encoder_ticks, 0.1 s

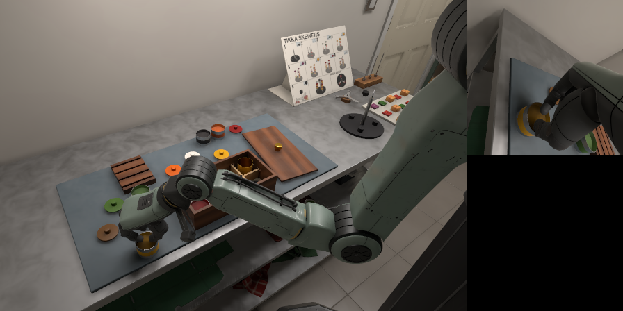R joints -12 2 110 -1 -72 -15, 587 112 59, 11 -15 -98, 92 40 4, 3, tips 21 39 145, 22 70 146, 8 52 89, -13 49 79. Torso joints 736. Base. Camera 255 468 704, 24 -73 -64, -93 -35 5
1912,2076,3302,2037,1228,1881,3,21,39,145,22,70,146,8,52,89,-13,49,79,736,0,0,2048

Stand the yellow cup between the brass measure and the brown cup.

1912,2076,3301,2038,1229,1881,45,20,9,148,18,99,150,8,52,89,-13,49,80,736,0,0,2048
